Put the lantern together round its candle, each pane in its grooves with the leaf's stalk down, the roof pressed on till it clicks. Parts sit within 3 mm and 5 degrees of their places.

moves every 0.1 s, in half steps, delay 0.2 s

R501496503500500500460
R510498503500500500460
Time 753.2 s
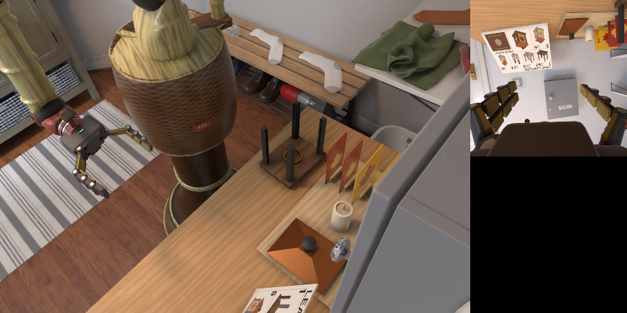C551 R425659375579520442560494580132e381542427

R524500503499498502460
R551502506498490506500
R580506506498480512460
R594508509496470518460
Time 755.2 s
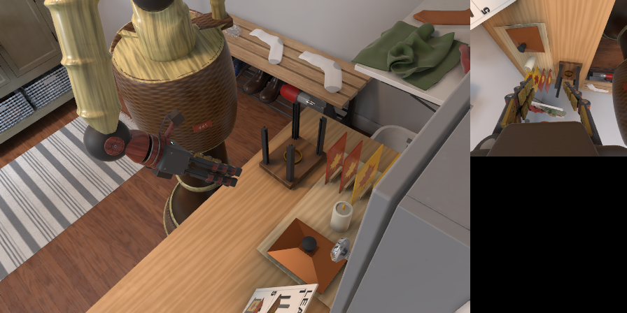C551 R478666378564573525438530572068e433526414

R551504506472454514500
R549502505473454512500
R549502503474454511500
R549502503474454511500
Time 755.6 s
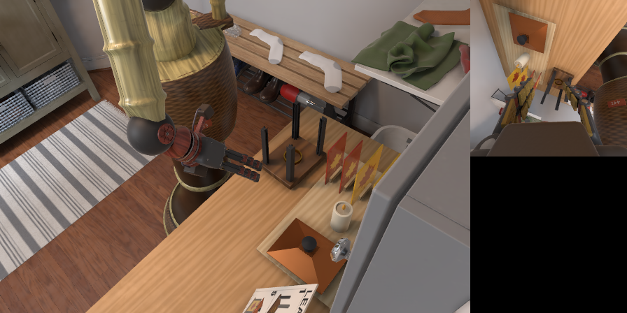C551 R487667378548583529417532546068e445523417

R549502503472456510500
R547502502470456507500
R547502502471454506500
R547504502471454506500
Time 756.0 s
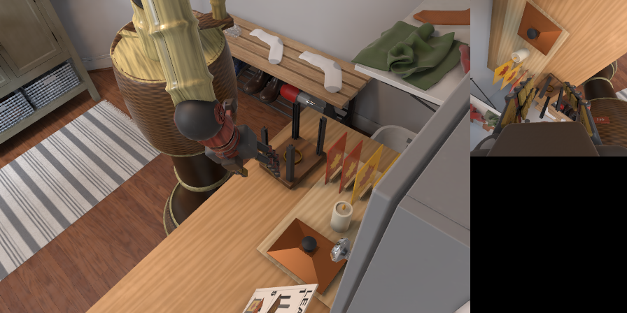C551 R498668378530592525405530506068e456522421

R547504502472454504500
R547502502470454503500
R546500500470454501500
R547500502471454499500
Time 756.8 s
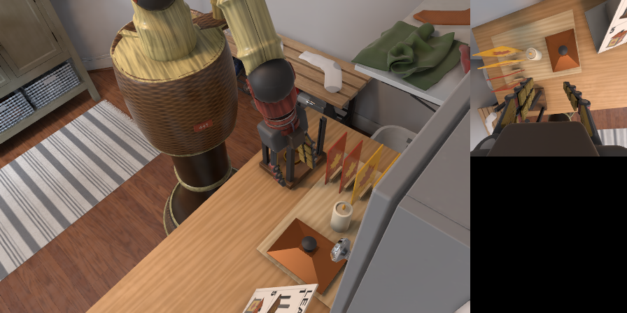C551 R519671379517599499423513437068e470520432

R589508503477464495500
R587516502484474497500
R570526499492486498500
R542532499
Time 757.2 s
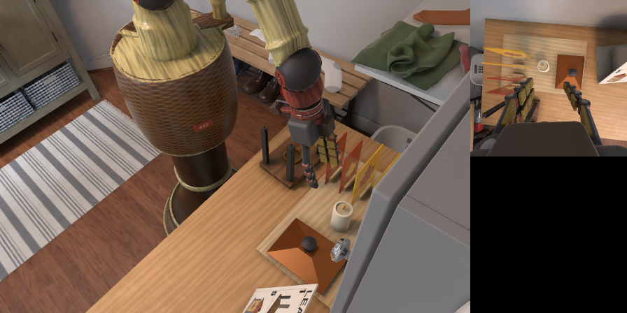C551 R536673379521597487445501417068e477522435

R518526497
R503514499
R497502501
hold
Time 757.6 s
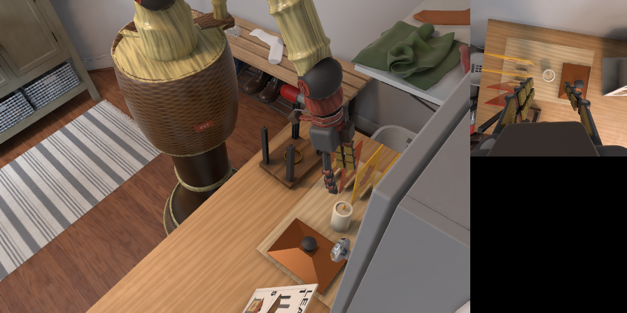C551 R544679378522597486448500415068e484528433

hold
hold
hold
hold
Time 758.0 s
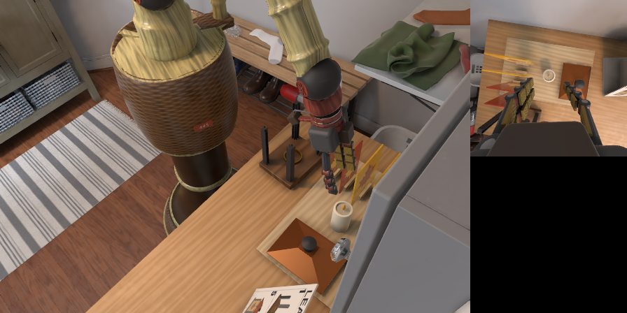C551 R544680378522596486448500415068e485528433

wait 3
R496496501
R495494503
hold
hold
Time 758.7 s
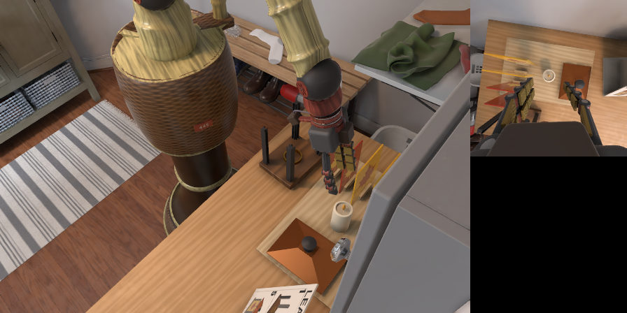C551 R544680378522596486447500415068e485529433

R496496501
hold
R498500499
R501512498
R506532495501500503500
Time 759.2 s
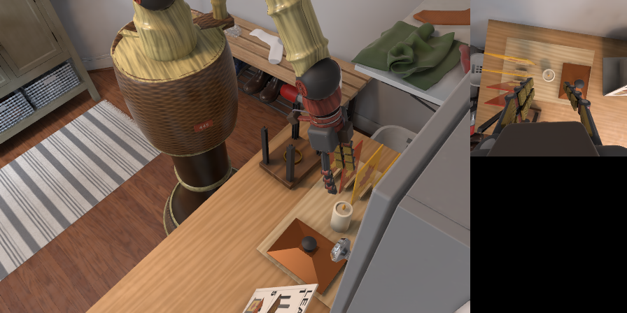C551 R544679378522596486448500415068e484528433

R511560493504502508500
R516580490506502508500
R516592490505500506500
R513590492
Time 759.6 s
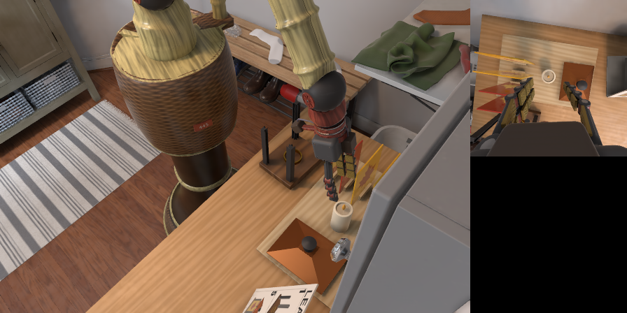C551 R546688377519597488447500415068e489533429

R508586494
R506572495
R503554497
R501536498498500499500
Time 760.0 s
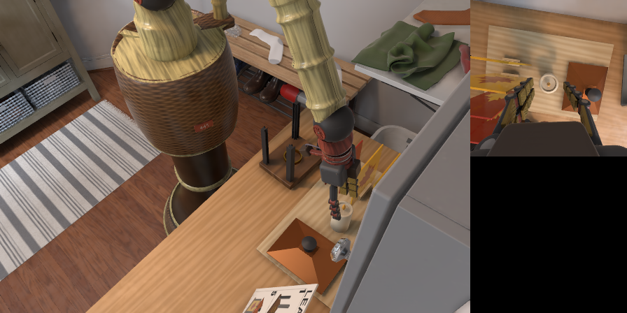C551 R549707375517598490447500415068e497548422

R498520499
R498508499
hold
hold
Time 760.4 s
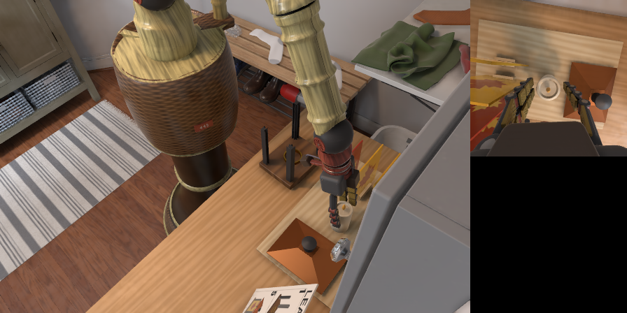C551 R550715374517598489447500415068e500556419

hold
R497496501500500500460
R497496501500500500460
R497496501500500500460
hold
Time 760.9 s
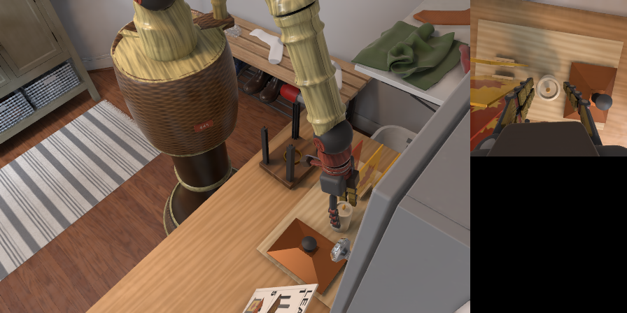C551 R550715374517598489447500415068e500556419

hold
R497496501500500500460
R497496501500500500460
R497496501501500498460
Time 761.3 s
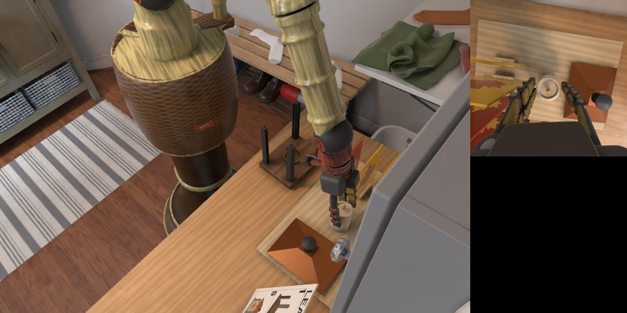C551 R550715374517598489447500415056e501556419

R497498501501500498490
R497498501500500500490
R497498501500500500490
hold
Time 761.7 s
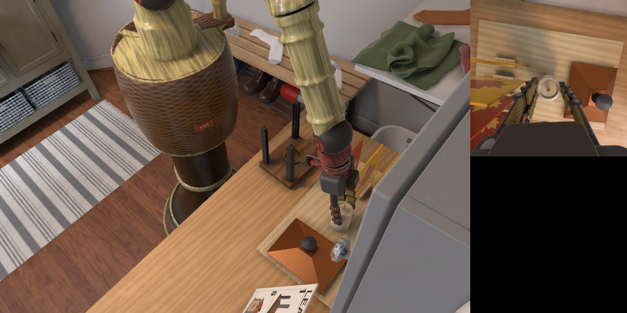C551 R550715374517598489447500415048e500556419

R497492501
R497480501
R497458501
R497426503500498500500
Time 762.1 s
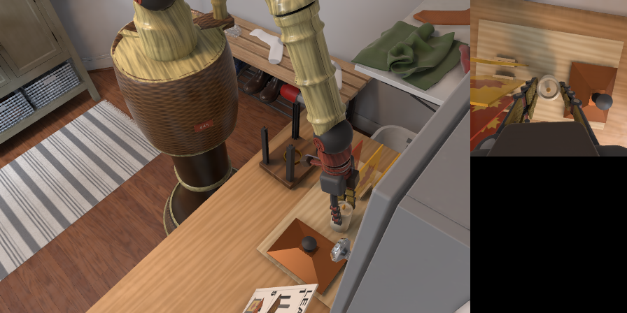C551 R550715375517598489447500415048e500556419

R493402510500492500500
R486392523500476500500
R481398534500462500500
R478410541500452500500
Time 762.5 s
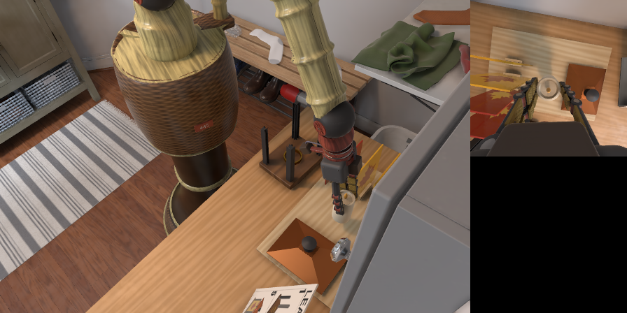C551 R549700376518598490450500413048e496546423

R477424547502448501500
R477436553502446501500
R473444559501446503500
R469450566499446502500
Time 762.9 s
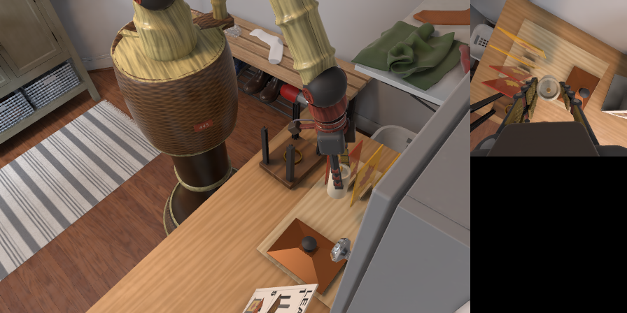C551 R546685383520598495477499403048e487532431

R468450568500446500500
R467456571502444501500
R465458571502444501500
R465462571502446501500
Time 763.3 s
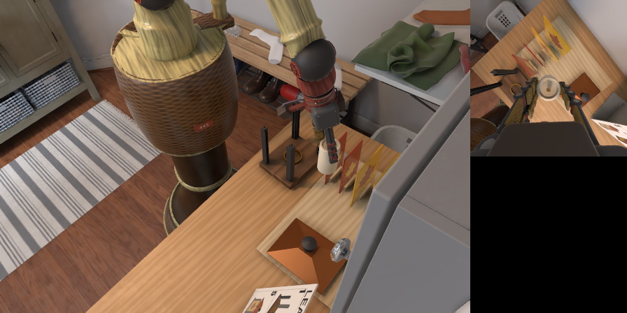C551 R541674396520598502514499401048e480524440

R466466573502446501500
R465470577502446501500
R461474582502448501500
R458474587500456500500
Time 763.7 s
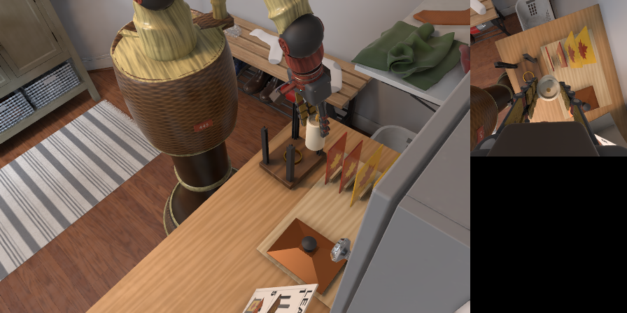C551 R533667412517598510554499416048e473518448

R458480585500466500500
R464486575502480501500
R472498554
R485508529
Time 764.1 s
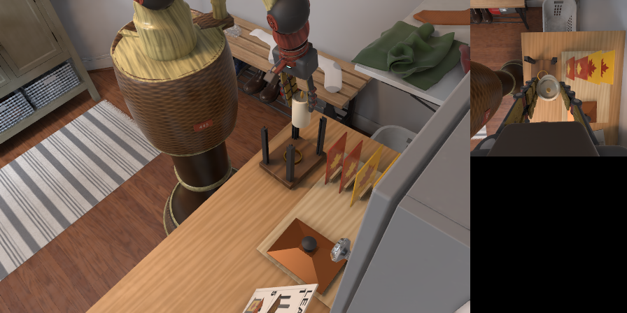C551 R527663427514598514574499433048e466513458

R494514511
R497508503
hold
R495494503498500499500
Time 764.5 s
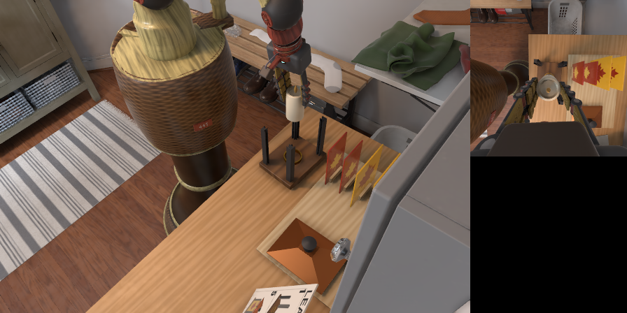C551 R523664434513598516577500436048e465512461

hold
R497496501
hold
hold
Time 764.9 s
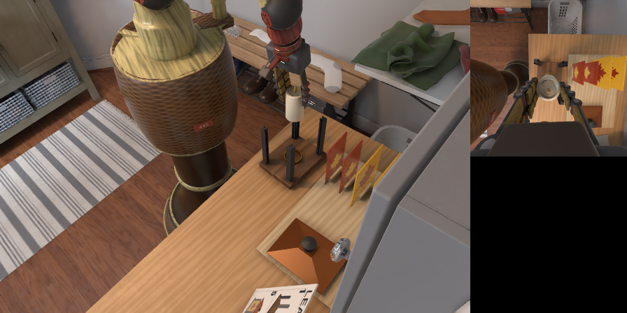C551 R523665435513598515577500436048e465512461

hold
R496510501
R496526499
R495554496500498500500
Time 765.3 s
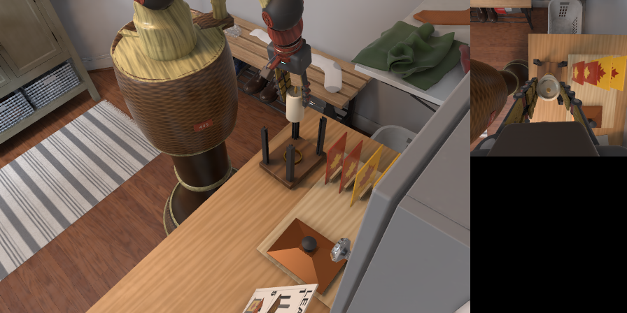C551 R524665434513598515577500436048e465512461

R496574492e553544458
R495592494500498500500e561554448
R497594497
R496594501
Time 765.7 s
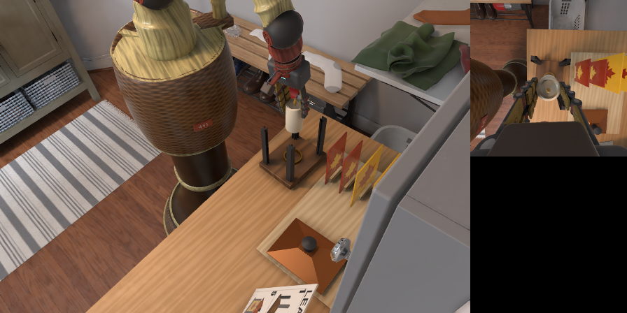C551 R523675434512598516577500437048e472518456

R495590503
R495578503
R495562503
R498540499
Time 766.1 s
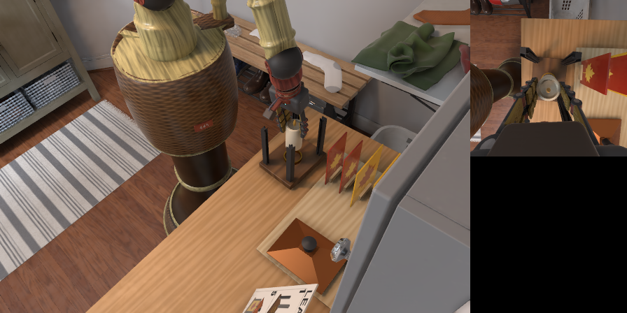C551 R523697433512598516578501437048e482531447

R496524501
R498508499
hold
hold
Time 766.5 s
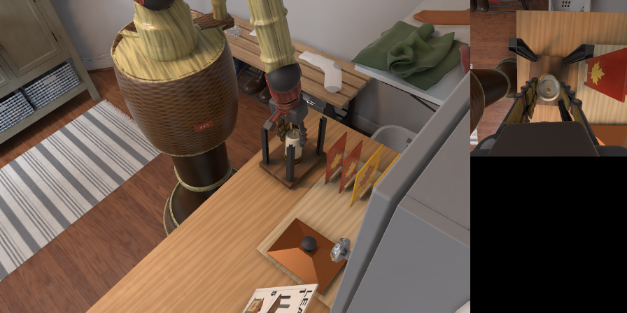C551 R523706433512598515578500437048e485539445

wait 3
R496500501
R496504501
R496506501
R498506499
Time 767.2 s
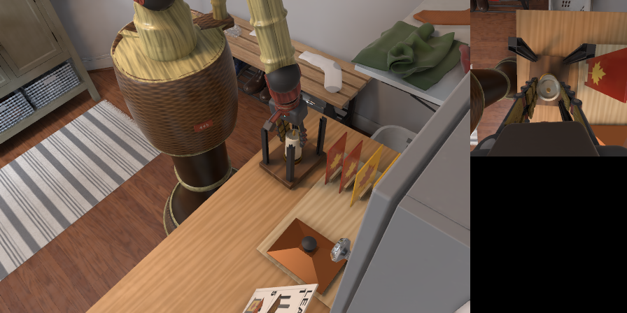C551 R523706433512598515578500437048e485540445

R497508501
R497508501
R497508503
R497506501
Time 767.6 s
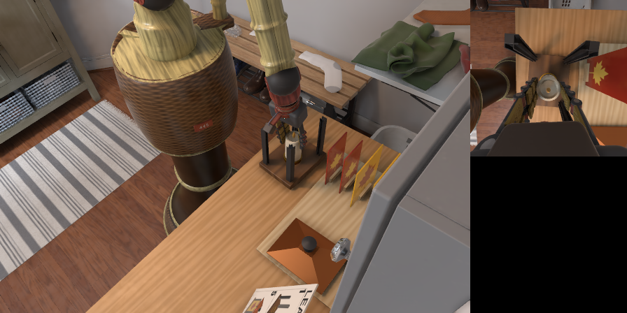C551 R523708433512598515578500437048e486542444

R497506501
R498502499
hold
hold
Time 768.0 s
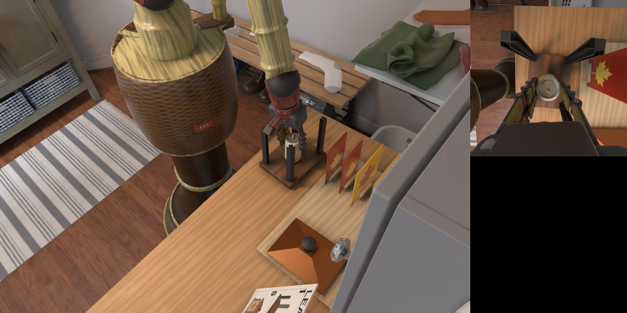C551 R523710433512598515577500437048e487544444

hold
R497498501500498500514
hold
hold
hold
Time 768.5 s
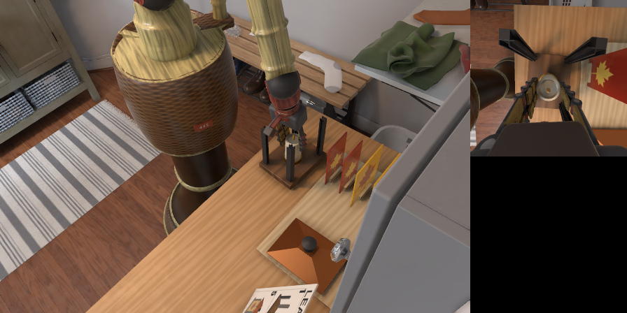C551 R523711433512598516578500437048e487544443

hold
hold
hold
hold
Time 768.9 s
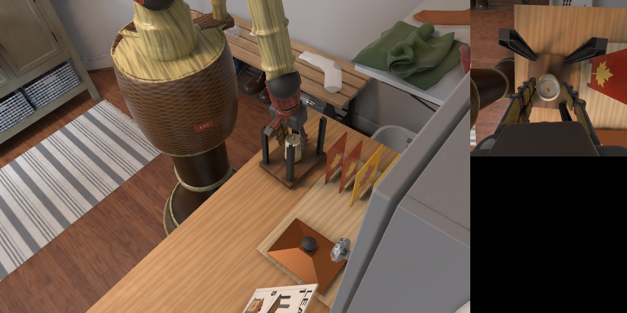C551 R523711433512598516578500438058e487544443

R496490501
R496478501
R497454501
R498428499
R497406501
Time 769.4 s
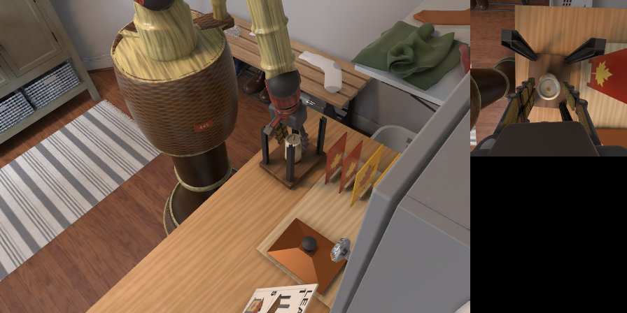C551 R523709433512598516578500437062e486543444

R498394499
R508396496
R528412486499502502500
R555438473492504506500
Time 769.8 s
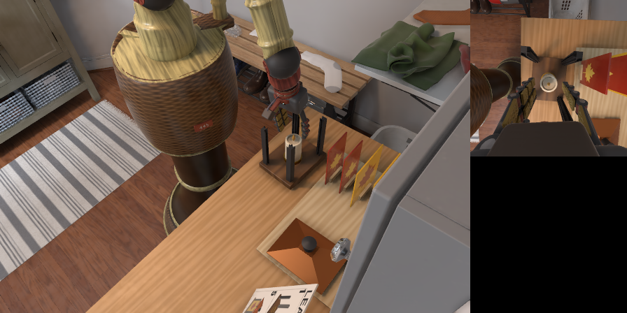C551 R523692433513598515578499437062e480529449

R582466461484506512500
R594484456479508514500
R594492456479508512500
R577496463485506508500
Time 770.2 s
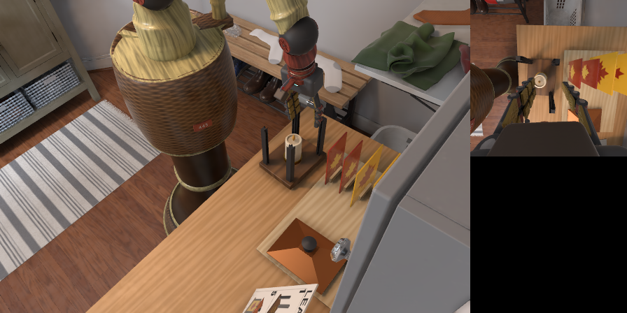C551 R533679428509599509576499435062e481522452

R557506474491504503500
R533516483
R515518492
R503512497
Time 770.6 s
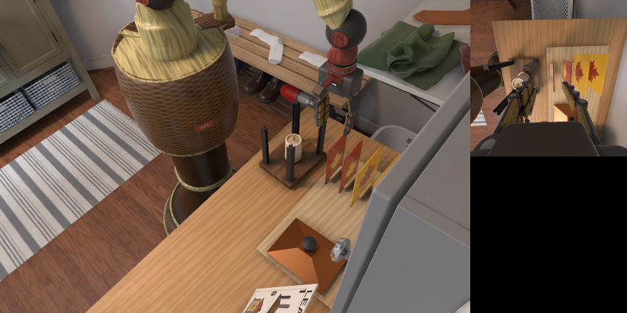C551 R550680420502600499574498433062e493526451

R497504501
hold
hold
hold
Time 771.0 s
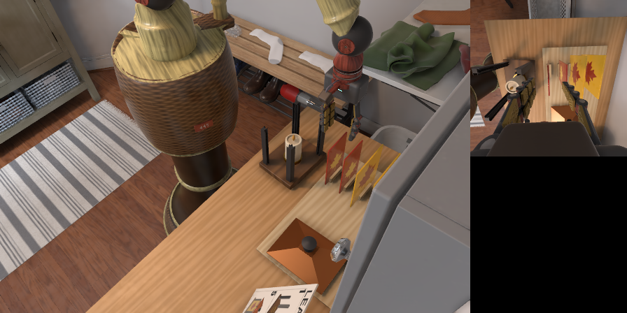C551 R552683419502600498574497432062e496529450

hold
R498498499500500500462
R498500499
R497504501
R497508501
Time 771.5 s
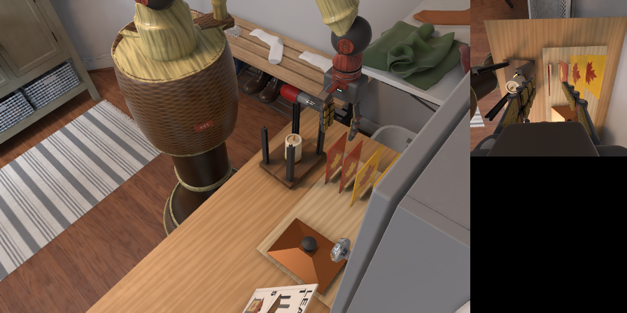C551 R552683419503600498574497432062e496529450

R497512501
R498514499
R498518499498502499500
R498522499
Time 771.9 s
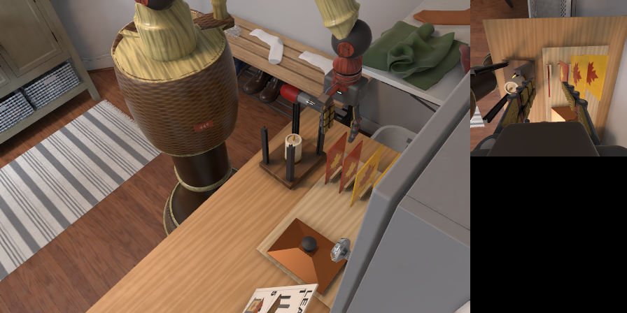C551 R552685419502600498574497432061e497530449

R497528501
R497530501
R498528499501500498500
R497522501
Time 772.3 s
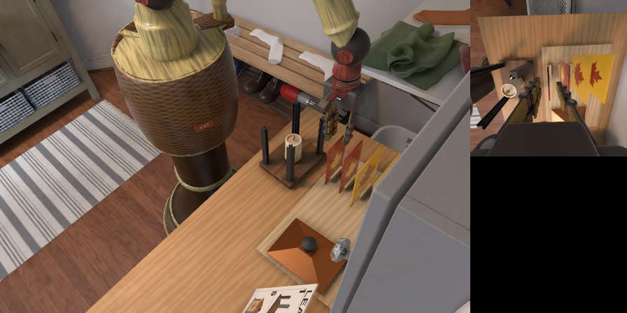C551 R552690418502600497573496432030e499534448

R498514499
R497508501
hold
hold
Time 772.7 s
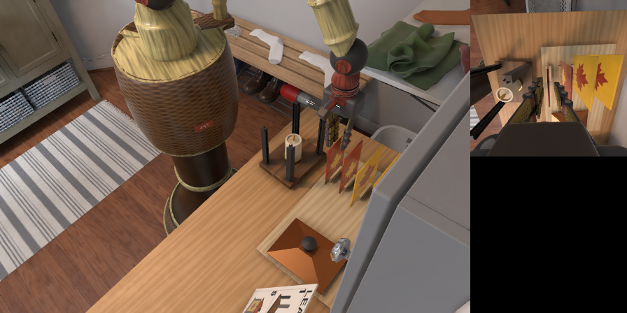C551 R552696418503600498573496432024e502537447

hold
R496498501500500500476
hold
hold
hold
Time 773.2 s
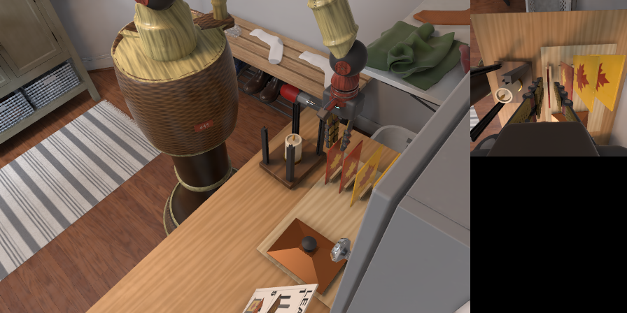C551 R552696418503600497573496432024e502538446

hold
hold
hold
hold
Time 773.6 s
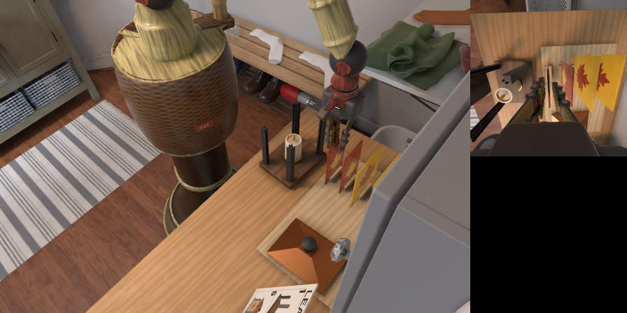C551 R552697418503600498573496432012e502538446

hold
hold
hold
hold
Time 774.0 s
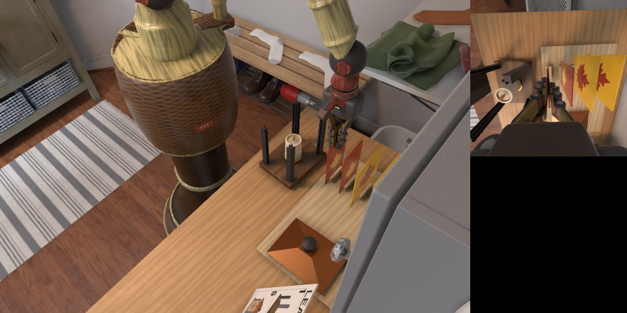C551 R552697418503600497573496432003e502538446

R497488501
R497476501
R495450503
R491422503500502500500
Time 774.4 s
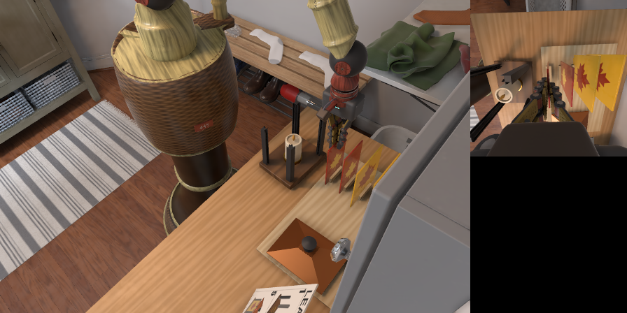C551 R552696418503600497573496432003e502538446

R486404504499512496500
R480404504499528491500
R473418504498542487500
R472436504499548485500
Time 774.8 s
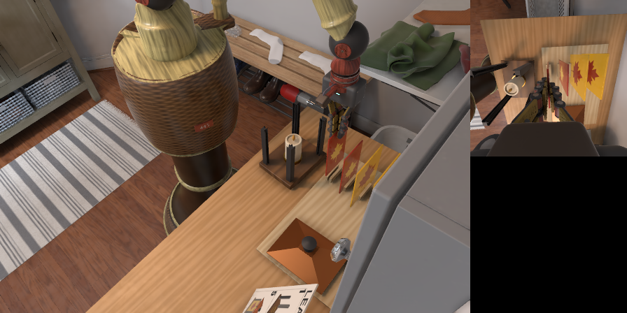C551 R551683419504600497571495429003e494528450

R469452505500550485500
R467458504501550484500
R463460505502552486500
R458462506504552489500
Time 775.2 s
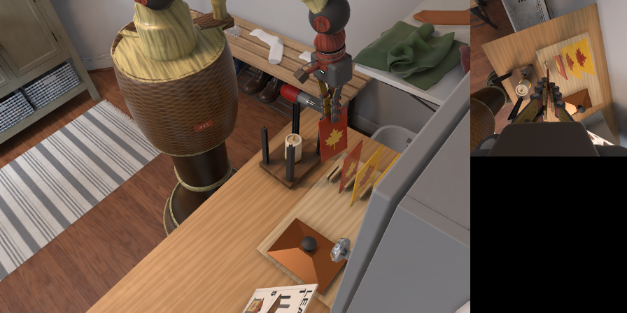C551 R546670420513599493544488411003e482518456

R455464504505550491500
R453466504507550492500
R454466506508552494500
R454466506509552497500
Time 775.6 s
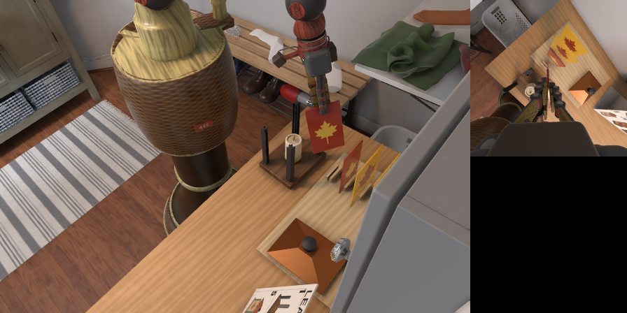C551 R539664421518598489513487402003e471512462

R454466506511552499500
R452468506512552502500
R452468506511552504500
R452466506511550504500
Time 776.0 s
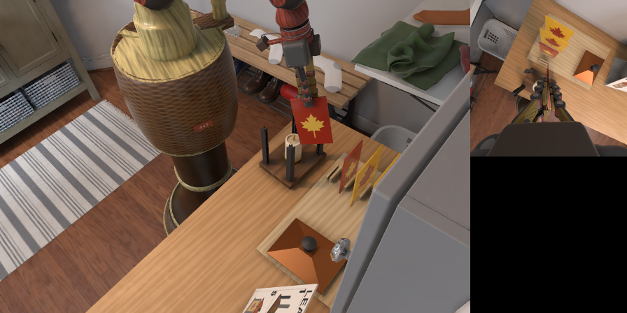C551 R530657422518598488476493403003e461508466

R448462506509548505500
R437456507508546507500
R434462509505536506500
R437478507503520503500
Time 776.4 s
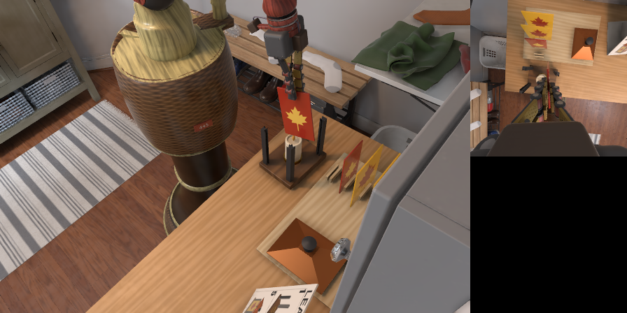C551 R520650423512599491440500420003e454504470

R454500506
R476512503
R494512500
R498506499
